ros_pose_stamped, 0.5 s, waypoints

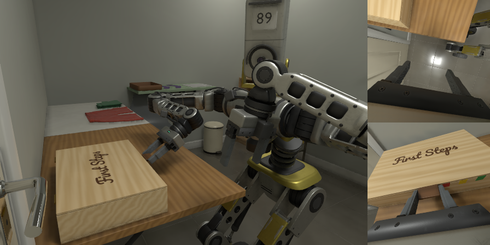R 442 -101 85, 83 0 -56, 0 -100 0, 50. L 319 225 182, 14 -17 -97, -99 1 -14, 90. Base. Camera 690 638 423, -44 -86 -27, -89 46 1
right_pose: {position: {x: 0.4420, y: -0.1009, z: 0.0848}, orientation: {x: -0.882, y: -0.001, z: -0.471, w: 0.000}}
right_gripper: {position: 0.0499}
left_pose: {position: {x: 0.3187, y: 0.2253, z: 0.1816}, orientation: {x: 0.694, y: -0.711, z: 0.111, w: 0.012}}
left_gripper: {position: 0.0902}
base: {forward: 0.0000, left: 0.0000, turn_left: 0.000}

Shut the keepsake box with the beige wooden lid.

right_pose: {position: {x: 0.4407, y: -0.0993, z: 0.0846}, orientation: {x: -0.884, y: -0.005, z: -0.468, w: 0.003}}
right_gripper: {position: 0.0749}
left_pose: {position: {x: 0.3186, y: 0.2253, z: 0.1817}, orientation: {x: 0.694, y: -0.711, z: 0.111, w: 0.012}}
